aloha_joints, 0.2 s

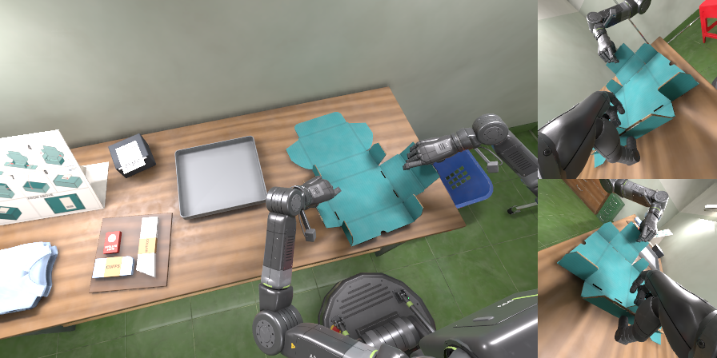R joints 44 42 -31 100 88 -76 -51, 481 -165 98, 16 15 -98, 11 98 17, 30, tips 16 16 107, 16 77 107, 6 44 75, -9 40 66, -21 39 60. L joints 44 39 -27 97 87 -81 -55, 488 168 99, 15 -16 -98, -7 98 -17, 30, tips 16 -16 107, 16 -78 108, 6 -43 75, -10 -40 66, -21 -39 59. Torso joints 254. Base. Camera 245 412 910, 41 -14 -90, -36 -93 -3
[0.766, 0.677, -0.470, 1.696, 1.514, -1.418, -0.956, 0.31, 0.016, -0.016, 0.107, 0.016, -0.078, 0.108, 0.006, -0.043, 0.075, -0.010, -0.040, 0.066, -0.021, -0.039, 0.059, 0.772, 0.738, -0.536, 1.751, 1.533, -1.332, -0.891, 0.31, 0.016, 0.016, 0.107, 0.016, 0.077, 0.107, 0.006, 0.044, 0.075, -0.009, 0.040, 0.066, -0.021, 0.039, 0.060, 0.254, 0.000, 0.000, 0.000]

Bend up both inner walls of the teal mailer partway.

[0.819, 0.622, -0.510, 1.737, 1.470, -1.422, -0.850, 0.30, 0.016, -0.017, 0.106, 0.016, -0.078, 0.108, 0.006, -0.043, 0.075, -0.010, -0.040, 0.066, -0.021, -0.039, 0.059, 0.835, 0.676, -0.577, 1.782, 1.482, -1.343, -0.783, 0.30, 0.016, 0.016, 0.107, 0.016, 0.077, 0.107, 0.006, 0.044, 0.075, -0.009, 0.040, 0.066, -0.021, 0.039, 0.060, 0.254, 0.000, 0.000, 0.000]
